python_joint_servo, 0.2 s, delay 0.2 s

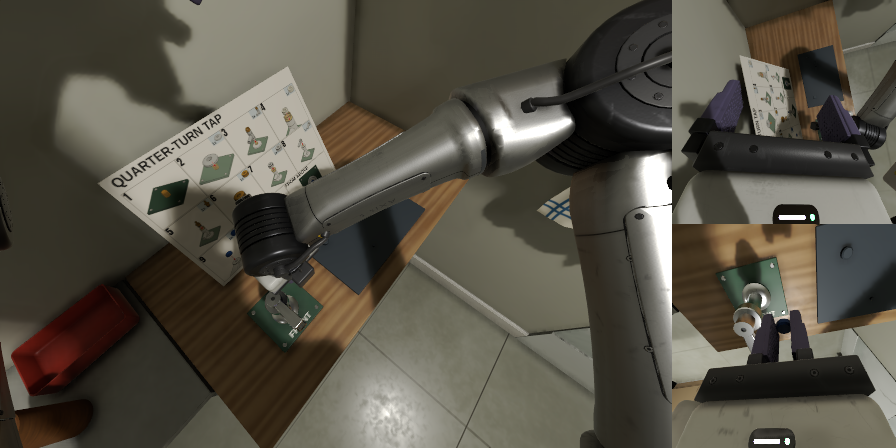R joints 114 6 -108 116 -81 66 61, 369 65 154, 11 4 -99, 69 -72 5, 17. L joints 99 26 -40 92 -95 100 -4, 530 104 518, 48 -54 -70, -87 -42 -27, 94. Torso joints 262. Base. Head -4 62. Camera 225 -5 573, 47 -4 -88, -8 -100 0
right.servo_j([1.998, 0.103, -1.886, 2.023, -1.409, 1.155, 1.071])
right.gripper.move(0.017)
left.servo_j([1.720, 0.449, -0.701, 1.613, -1.664, 1.740, -0.067])
left.gripper.move(0.094)
torso.move(0.262)
base.move(0.000, 0.000, 0.000)
head.move(-0.077, 1.075)

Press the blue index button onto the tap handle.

right.servo_j([1.971, -0.006, -1.830, 1.978, -1.291, 1.191, 1.107])
right.gripper.move(0.000)
head.move(-0.074, 1.073)
